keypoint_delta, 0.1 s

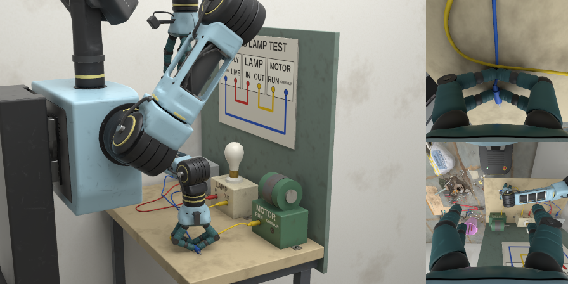R -62 159 1281, 0 100 0, -50 0 86, 112, tips 19 -66 131, 19 66 131, -19 66 131, -19 -66 131. L -51 643 1359, 0 100 0, 98 0 22, 0, tips 19 4 109, 19 -7 109, -19 -11 107, -19 11 107. Base. Camera 635, 0 25 97, 100 0 0

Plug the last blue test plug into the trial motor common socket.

R500500500500500500500500500 L500494500499499500499499500t500487488i500519482m500517486r500484486
